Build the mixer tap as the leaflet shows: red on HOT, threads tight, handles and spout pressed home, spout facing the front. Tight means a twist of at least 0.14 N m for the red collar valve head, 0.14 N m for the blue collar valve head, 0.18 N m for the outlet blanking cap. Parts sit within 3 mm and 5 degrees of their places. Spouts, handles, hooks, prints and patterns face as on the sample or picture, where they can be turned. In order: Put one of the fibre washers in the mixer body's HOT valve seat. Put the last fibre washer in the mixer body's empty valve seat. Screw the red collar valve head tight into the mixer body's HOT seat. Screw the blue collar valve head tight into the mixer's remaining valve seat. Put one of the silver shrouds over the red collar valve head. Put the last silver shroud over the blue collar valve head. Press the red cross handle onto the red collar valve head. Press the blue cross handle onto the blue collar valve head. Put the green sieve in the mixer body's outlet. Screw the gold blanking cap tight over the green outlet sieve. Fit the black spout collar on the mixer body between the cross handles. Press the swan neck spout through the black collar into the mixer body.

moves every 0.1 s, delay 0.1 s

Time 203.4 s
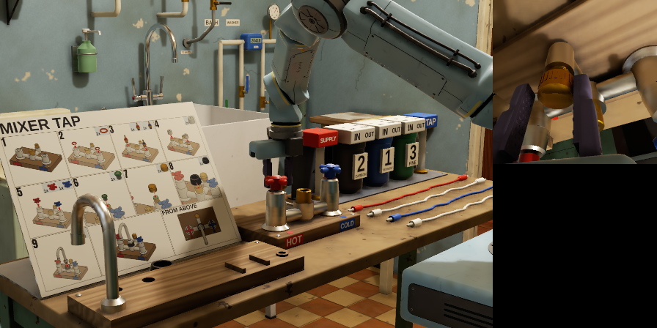C511 R521589599501600500588499547037e533496530

R501499504499478502500
R498499507499462501500
R495500507500449500500
R492500505501443500500
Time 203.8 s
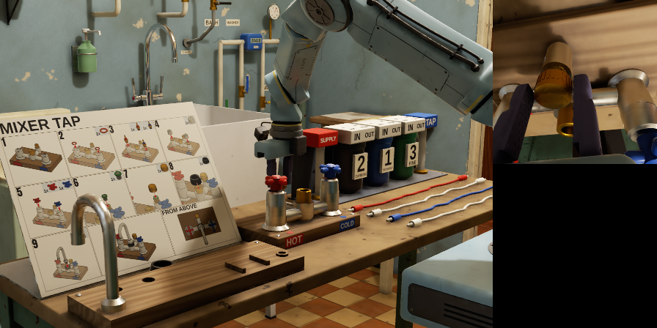C511 R520589601500600500562500579037e536493535

R491500503500441500500
R490499501500442500500
R490500499500442500500
R491500497500442500500
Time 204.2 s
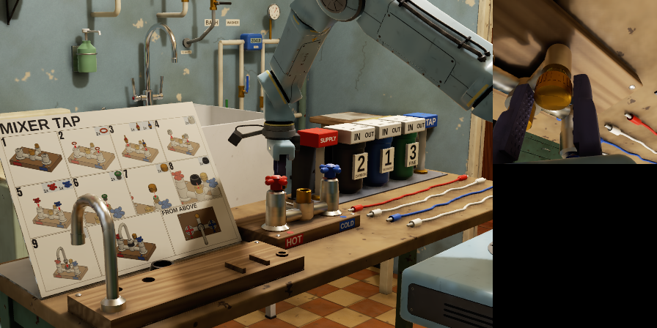C511 R516589602500600500479500598037e543489542

R492500495500442500500
R494500493501442500500
R495500491501442500500
R497500491500442499500
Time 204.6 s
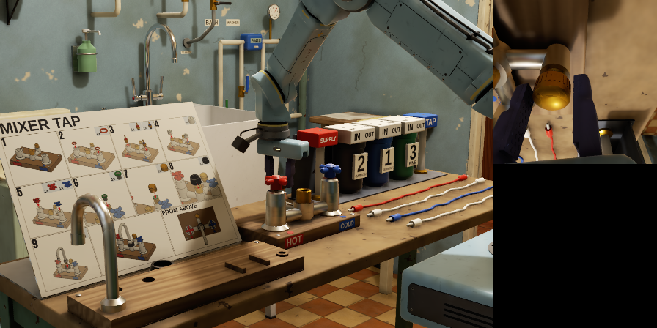C511 R513589600499600500417499556037e549486547

R498500491500442499500
R501500490500441500500e519494514
R503500490500442500500
R505500492500442500500
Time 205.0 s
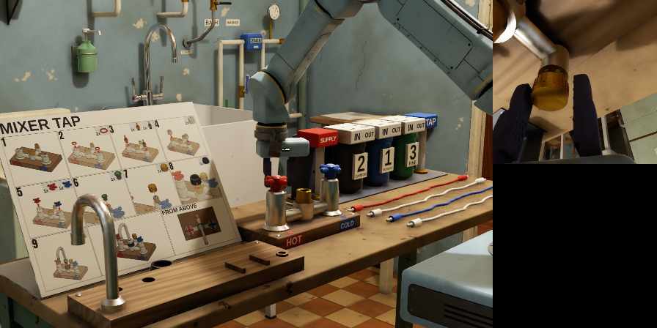C511 R513589596500600500407500463037e555484552

R506500493500442500500
R508500495500442500500
R509500496501442500500
R510500498501442500500
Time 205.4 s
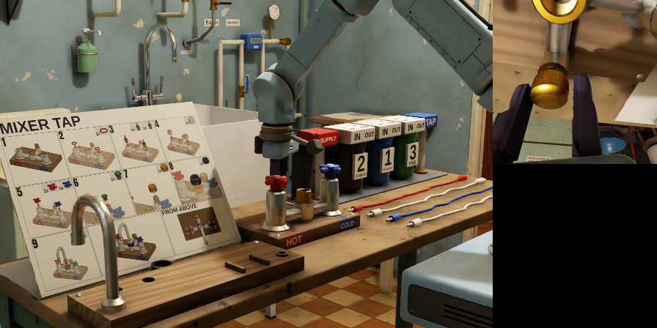C511 R515589593500600500469500405037e563482558

R510500500500442500500
R509500503500441499500
R509500505500442499500
R507500506500444500500
